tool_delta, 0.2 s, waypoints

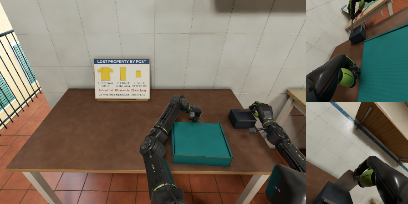R 563 609 752, 1 50 86, 1 -87 50, 0, tips 15 42 124, 21 51 126, 5 54 126, -12 47 120, -28 49 109. L 248 706 746, 9 100 4, -91 10 -41, 0, tips 14 -46 119, 24 -46 124, 4 -49 125, -13 -51 122, -27 -53 109. Base. Camera 1572, 0 60 80, 100 1 0

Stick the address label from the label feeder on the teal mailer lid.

R503510492500500500500t502513495i500491496m500497498r500500500l500500500 L500500500t499509503i499495501m501500500r500499500l500500500 B500500500
